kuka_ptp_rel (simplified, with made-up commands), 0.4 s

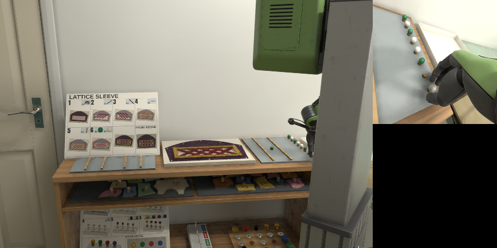R joints -46 50 90 -57 124, 129 -565 33, -1 -5 -100, -1 -100 5, 24, tips 15 27 125, 24 66 125, 7 67 125, -10 40 66. Torso joints 909. Base. Camera -272 849 548, 59 -76 -27, -79 -61 0

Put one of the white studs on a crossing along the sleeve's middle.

PTP_REL {A1 0.23, A2 -0.17, A3 -0.30, A4 0.15, A5 -0.24}
GRIP(16.0)
SET_thumb({thumb_x -0.1, thumb_y 5.6, thumb_z 0.0})
SET_index({index_x 0.0, index_y -4.6, index_z 0.0})
SET_middle({middle_x 0.0, middle_y -4.6, middle_z 0.0})
